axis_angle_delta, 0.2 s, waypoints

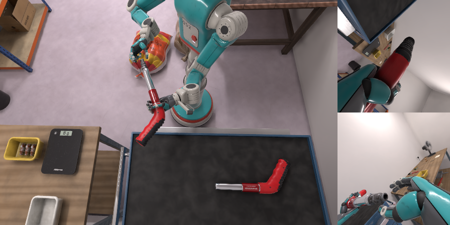R 328 -21 1098, 42 91 0, 90 -42 9, 34, tips 10 9 82, 16 53 83, 4 53 82, -7 26 44, -14 26 39. L 434 169 1123, 63 -19 76, -71 27 65, 0, tips 10 -29 78, 11 -36 79, 3 -35 79, -8 -38 80, -20 -39 71. Camera 516 388 1685, -18 -28 -94, -73 68 -6

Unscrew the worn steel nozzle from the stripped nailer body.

right position: 0.2 0.4 0.0; rotation: -0.42 -0.91 -0.01 1.7; gripper: 3.3; thumb: 0.0 0.1 0.0; index: 0.0 0.0 -0.1; middle: 0.0 -0.1 0.0; ring: 0.0 0.0 0.0; little: 0.0 0.0 0.0
left position: 0.0 0.0 0.1; rotation: -0.95 0.32 0.04 0.1; thumb: 0.2 -2.0 -1.2; index: 0.2 1.2 -0.5; little: 0.1 0.3 -0.1
